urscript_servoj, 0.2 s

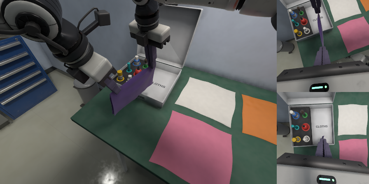R joints 113 12 -106 69 100 -90 -79, 577 -101 198, 19 -18 -97, -73 -68 -1, 2. L joints 116 37 -99 117 -83 66 35, 442 42 200, 29 -31 -91, -73 -69 0, 2. Torso joints 312. Base. Head -5 46. Camera 150 -7 482, 69 -6 -72, -9 -100 0
servoj([1.9691, 0.2049, -1.8557, 1.2040, 1.7420, -1.5699, -1.3837]) # right
rq_move(250) # right
servoj([2.0186, 0.6405, -1.7342, 2.0418, -1.4466, 1.1444, 0.6051]) # left
rq_move(251) # left
set_torso([0.312])
set_base([0.000, 0.000, 0.0000])
set_head([-0.0887, 0.8023])

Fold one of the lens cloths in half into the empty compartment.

servoj([1.9713, 0.2618, -1.8716, 1.2120, 1.7273, -1.5470, -1.4570]) # right
rq_move(249) # right
servoj([2.0079, 0.5363, -1.7323, 1.9733, -1.4648, 1.1320, 0.6731]) # left
rq_move(249) # left
set_base([0.000, 0.000, 0.0004])
set_head([-0.0866, 0.8018])
